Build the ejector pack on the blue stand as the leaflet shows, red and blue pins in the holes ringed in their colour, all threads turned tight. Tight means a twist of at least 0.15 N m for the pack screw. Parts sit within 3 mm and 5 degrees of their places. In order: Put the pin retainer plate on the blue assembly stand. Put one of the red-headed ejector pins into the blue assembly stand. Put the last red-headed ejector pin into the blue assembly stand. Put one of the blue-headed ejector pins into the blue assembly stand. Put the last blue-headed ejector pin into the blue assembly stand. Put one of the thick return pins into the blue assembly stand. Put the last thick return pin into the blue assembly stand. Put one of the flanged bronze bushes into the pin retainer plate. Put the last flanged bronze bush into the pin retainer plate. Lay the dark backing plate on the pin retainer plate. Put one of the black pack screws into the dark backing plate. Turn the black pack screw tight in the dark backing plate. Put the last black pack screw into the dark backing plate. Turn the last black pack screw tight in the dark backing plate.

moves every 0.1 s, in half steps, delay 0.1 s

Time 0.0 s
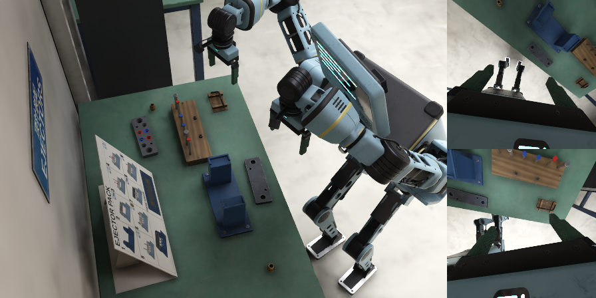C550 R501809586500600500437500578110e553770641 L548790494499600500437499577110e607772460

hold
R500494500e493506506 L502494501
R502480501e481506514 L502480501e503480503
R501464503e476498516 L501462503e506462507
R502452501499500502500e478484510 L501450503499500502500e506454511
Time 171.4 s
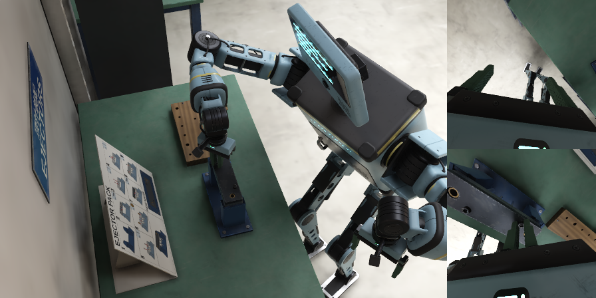C550 R496841512500600500417500556012e485784588 L599813410500600500425500566110e668793404

R499500497499612502500e504484500
R499500497500612500500
R498500499500612500500e506482500
R498500499499612502500
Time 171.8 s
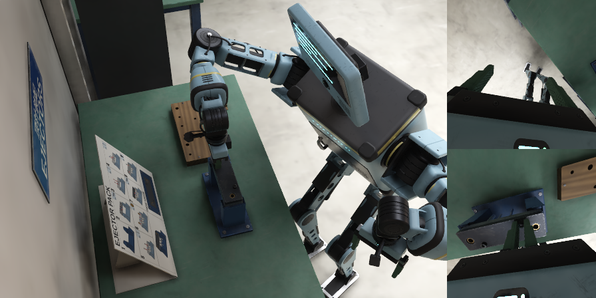C550 R496841512501600501487500599012e486781588 L599813410500600500425500566110e668792404

R498500499499612502500e506482500
R498500499500612500500
R498502499500610500500e507482499
R498500499499604502510
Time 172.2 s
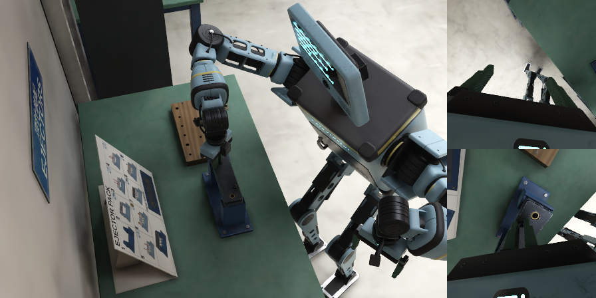C550 R496841512501600500565499576012e488778588 L599813410500600500425500566110e668792404

R498500499499566502507
hold
hold
R500500500500492500500
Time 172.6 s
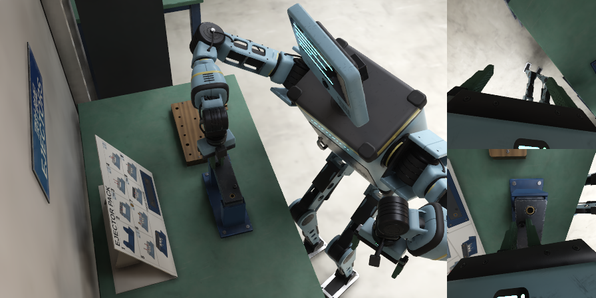C550 R495841512500600500589500545019e488776588 L599813409500600500425500566110e668793404

R500500500500454500500
R500500500500412500500e496512500
R500500500500394500500
R500500500500392500500
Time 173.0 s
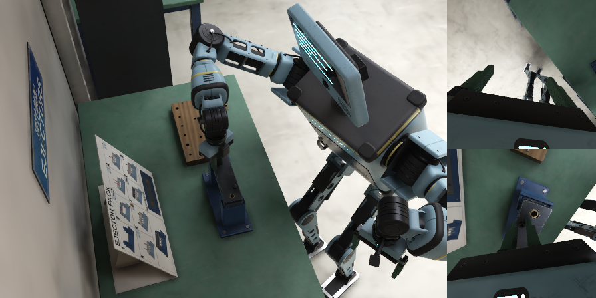C550 R495841512500600500561500579019e488777588 L599813410500600500425500566110e668793404

R500500500500390500500e496512500
R500500500500388500500
R500500500500390500500
R500500500500390500500e495514502
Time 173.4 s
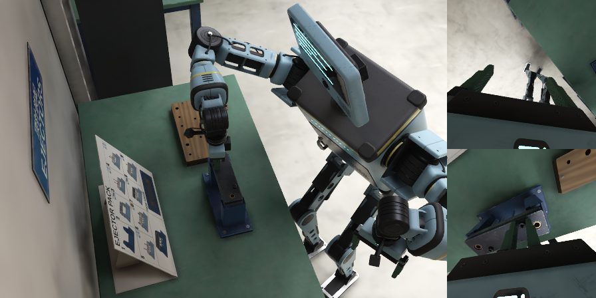C550 R495841512500600499484501599019e487780588 L599813410500600500425500566110e668793404

R500500500500392500500
R500500500502392501500
R500500500502390501500e496512498
R500500500500390500500
